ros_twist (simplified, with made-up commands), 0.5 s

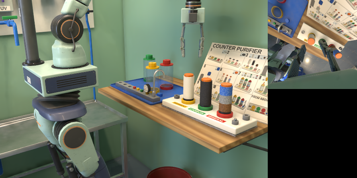R 497 -208 261, -1 0 -100, 70 -71 0, 56. Base. Camera -385 -1095 479, 52 80 -29, 83 -56 -3

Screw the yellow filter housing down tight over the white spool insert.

twist: {linear: {x: 0.012, y: 0.237, z: 0.006}, angular: {x: 0.00, y: -0.01, z: 0.94}}
gripper: {position: 0.056}
cmd_vel: {linear: {x: 0.000, y: 0.000}, angular: {z: 0.000}}
